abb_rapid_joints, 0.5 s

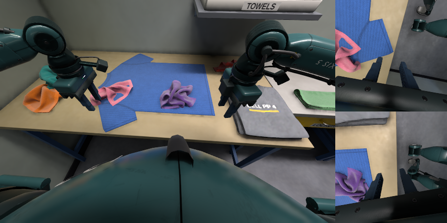R joints 91 49 -82 122 -85 97 -26, 372 -170 994, 0 -1 -100, -98 -17 0, 40. L joints 88 69 -79 123 94 -98 -36, 371 283 993, 0 0 -100, -100 0 0, 41. Torso joints 384. Base. Head 4 52. Camera 104 5 1305, 61 4 -79, 7 -100 0
T_ROB_R: MoveAbsJ [90.6,48.6,-82.1,122.1,-85.4,97.2,-26.3], vmax, fine, tool0;
T_ROB_R: g_MoveTo 40.3;
T_ROB_L: MoveAbsJ [88.2,69.2,-79.3,122.7,94.4,-97.6,-36.3], vmax, fine, tool0;
T_ROB_L: g_MoveTo 41.2;
Set_torso [383.8];
Set_base [0.0,0.0,0.0];
Set_head [4.0,52.0];

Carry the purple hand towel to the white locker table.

Set_base [0.0,15.5,0.0];
Set_head [3.9,52.0];
